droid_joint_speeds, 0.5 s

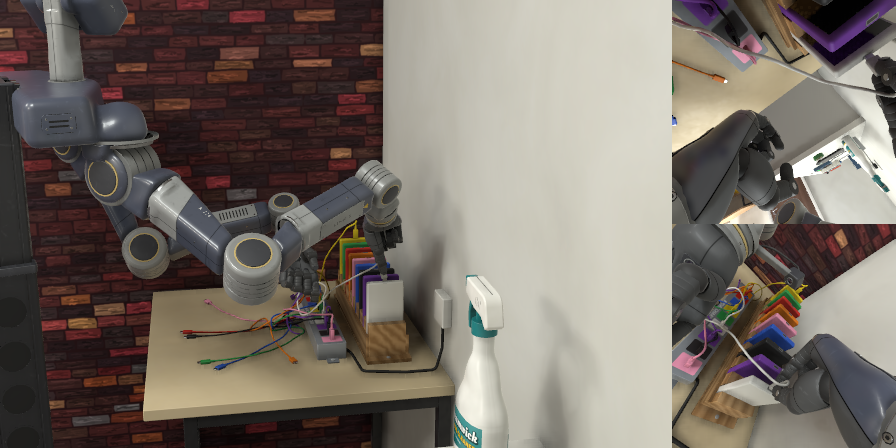R joints 52 65 -63 76 87 -75 -60, 575 -242 190, 21 0 -98, 35 94 7, 0, tips 15 38 124, 16 54 126, 7 45 63, -10 43 56, -22 41 51. L joints -61 44 52 70 31 -93 98, 427 -250 192, -20 -96 19, 2 19 98, 9, tips 17 -30 106, 17 -65 108, 6 -43 74, -10 -40 66, -22 -39 59. Torso joints 604. Base. Camera -228 -1751 739, 41 88 -26, 91 -42 -1

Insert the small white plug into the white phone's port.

[-0.18, 0.10, 0.08, -0.42, 0.20, -0.21, 0.04, 1.00, 0.000, 0.000, 0.000, 0.000, 0.000, 0.000, 0.000, 0.000, 0.000, 0.000, 0.000, 0.000, 0.000, 0.000, 0.000, 0.00, 0.00, 0.00, 0.00, 0.00, 0.00, 0.00, 0.90, 0.000, 0.000, 0.000, 0.000, 0.000, 0.000, 0.000, 0.000, 0.000, 0.000, 0.000, 0.000, 0.000, 0.000, 0.000, 0.000, 0.000, 0.000, 0.000]
